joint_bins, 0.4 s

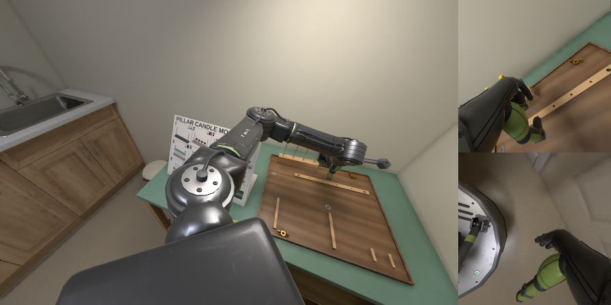R joints 20 28 -109 30 106 -22 22, 123 -333 437, -71 23 -67, 61 -28 -74, 96, tips 15 -12 123, 21 106 124, 4 106 125, -13 107 122, -28 104 102. L joints 81 51 -94 85 47 -79 94, 581 373 921, 1 0 -100, -63 -78 -1, 22, tips 16 -21 107, 17 -72 108, 6 -43 74, -10 -40 66, -21 -39 59. Torso joints 450. Base. Head 73 42. Camera 47 80 1426, 22 71 -67, 96 -29 0

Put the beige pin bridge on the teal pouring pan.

128 128 128 128 128 128 128 255 128 128 128 128 128 128 128 128 128 128 128 128 128 128 128 110 91 130 65 125 152 122 59 128 128 128 128 128 128 128 128 128 128 128 128 128 128 128 128 128 128 128 128 128
